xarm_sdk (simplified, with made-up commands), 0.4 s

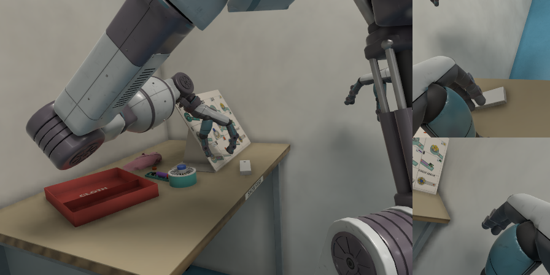R 513 -396 180, 34 5 -94, 93 15 34, 119, tips 21 -14 152, 30 130 154, 6 130 154. L 562 132 90, 1 -2 -100, -2 100 -2, 57, tips 21 -19 154, 30 -96 155, 6 -96 155. Base. Camera -432 378 358, 96 -20 -21, -22 -97 -8
right.set_servo_cartesian([512.8, -395.8, 180.0, 160.0, 0.5, 99.2])
right.set_gripper_position(850)
right.move_thumb(21.3, -13.6, 151.9)
right.move_index(29.9, 129.7, 153.6)
right.move_middle(5.8, 130.3, 154.5)
left.set_servo_cartesian([562.1, 132.2, 89.7, -178.9, 0.6, -178.7])
left.set_gripper_position(406)
left.move_thumb(21.5, -18.8, 153.5)
left.move_index(29.6, -95.6, 155.0)
left.move_middle(5.7, -96.4, 154.7)
base.move(0.0, 0.0, 0.0)

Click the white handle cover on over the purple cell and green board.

right.set_servo_cartesian([512.3, -395.7, 180.2, 159.9, 0.4, 99.2])
right.move_thumb(21.2, -13.5, 151.9)
right.move_index(30.0, 129.5, 153.6)
right.move_middle(5.7, 130.2, 154.5)
left.set_servo_cartesian([589.9, 60.4, 72.4, -179.4, 0.6, -194.9])
left.set_gripper_position(372)
left.move_thumb(21.5, -20.9, 153.1)
left.move_index(29.6, -94.8, 154.5)
left.move_middle(5.6, -94.7, 154.1)
base.move(0.1, 0.0, 0.0)
